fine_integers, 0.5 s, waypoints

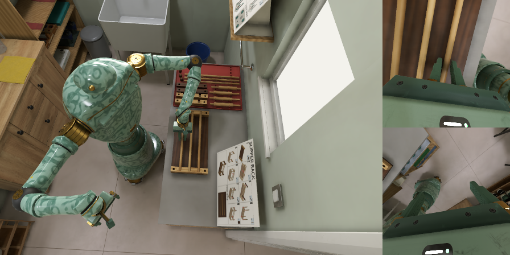R 403 -424 310, 0 0 -100, 0 -100 0, 110. L 442 112 41, 17 -32 -93, -88 -47 0, 21. Base. Camera 718 -326 1297, -19 38 -90, 86 51 3
40345,-42351,30962,31412,11,-16,11000,44180,11211,4108,24927,-15044,4736,2143,0,0,0

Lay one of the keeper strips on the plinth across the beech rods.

40328,-42336,30973,31410,11,-6,11000,43979,11336,7596,24876,-15163,4738,2143,-9,1,1
